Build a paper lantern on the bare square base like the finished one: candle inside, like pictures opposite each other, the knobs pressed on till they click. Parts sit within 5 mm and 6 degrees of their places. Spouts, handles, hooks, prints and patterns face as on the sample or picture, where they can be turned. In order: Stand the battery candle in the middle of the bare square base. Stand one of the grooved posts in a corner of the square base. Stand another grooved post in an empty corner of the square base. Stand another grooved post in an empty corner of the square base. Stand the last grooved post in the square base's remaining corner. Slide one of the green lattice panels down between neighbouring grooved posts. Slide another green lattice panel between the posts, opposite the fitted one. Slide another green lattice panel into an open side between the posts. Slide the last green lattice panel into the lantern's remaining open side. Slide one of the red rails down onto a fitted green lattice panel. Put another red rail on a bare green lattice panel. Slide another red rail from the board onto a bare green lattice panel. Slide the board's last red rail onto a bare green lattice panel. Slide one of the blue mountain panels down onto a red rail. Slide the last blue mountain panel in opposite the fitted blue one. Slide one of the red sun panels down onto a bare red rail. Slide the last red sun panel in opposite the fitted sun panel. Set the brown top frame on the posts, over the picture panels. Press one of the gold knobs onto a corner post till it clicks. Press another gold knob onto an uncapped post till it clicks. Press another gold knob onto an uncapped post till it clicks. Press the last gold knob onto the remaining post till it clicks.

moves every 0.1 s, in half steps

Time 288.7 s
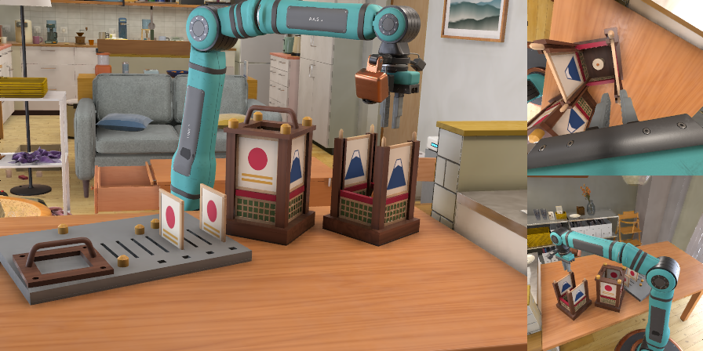C514 R574563629501600500578499437018

R384490429500456500500
R382496429500456502500
R380498429500456502500
R380502429498456502500
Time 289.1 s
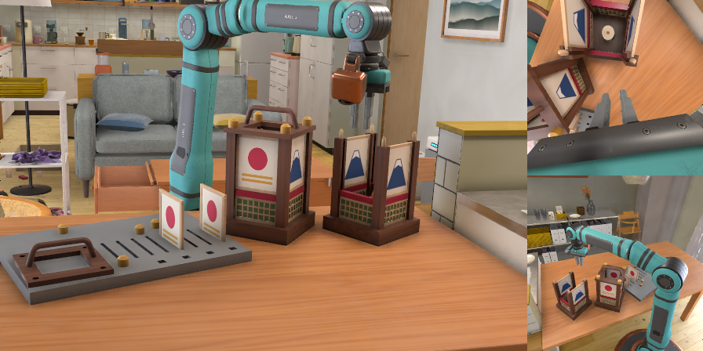C514 R555563618500600501591500459018

R380504431498456500500
R377506434498456500500
R374508442500454502500
R373514448500454502500
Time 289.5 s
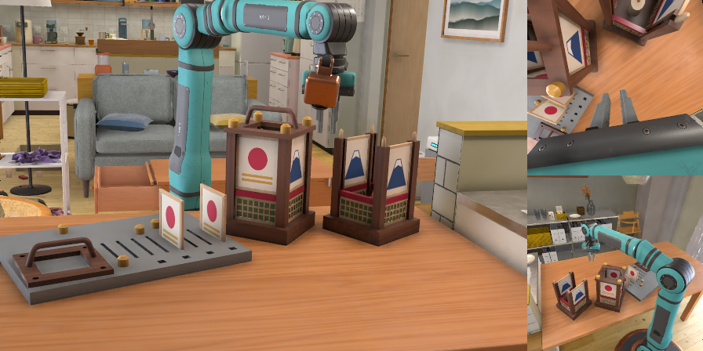C514 R534564607501600500599499484018

R372520456498454502500
R370528468498454502500
R368532479498454502500
R369540494500454502500
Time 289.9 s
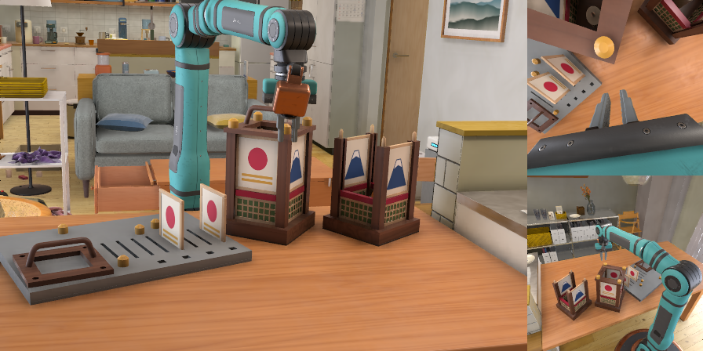C514 R513569601500600500599500511018

R373546507500456502500
R379554522498458500500
R381560532498458500500
R384562539498460502500
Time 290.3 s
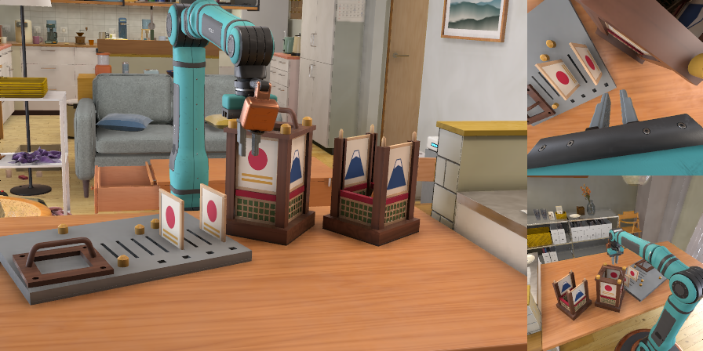C514 R492578605501600500594499535018

R388562540500462502500
R405566534500468502500
R426566528500474502500
R454564519500484502500
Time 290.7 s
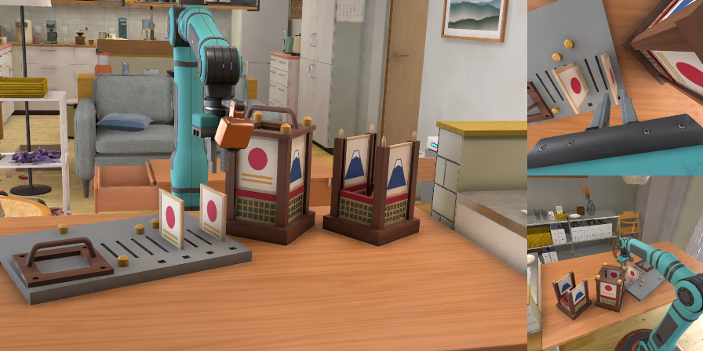C514 R477590610500600500585500552018

R474552512
R489534506
R495516503
hold
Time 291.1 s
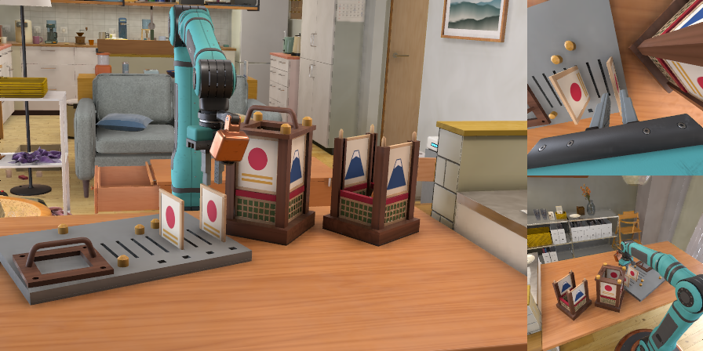C514 R475596611500600500584500554018

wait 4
R504498503
hold
hold
hold
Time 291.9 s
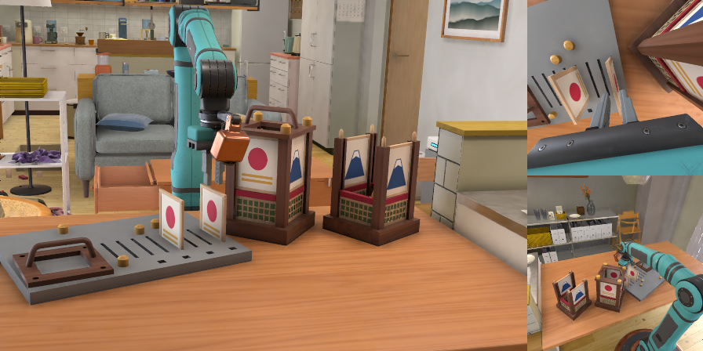C514 R475596611500600500585501553018

hold
R500516502500498498500
R497534504
R497546504
R499544504
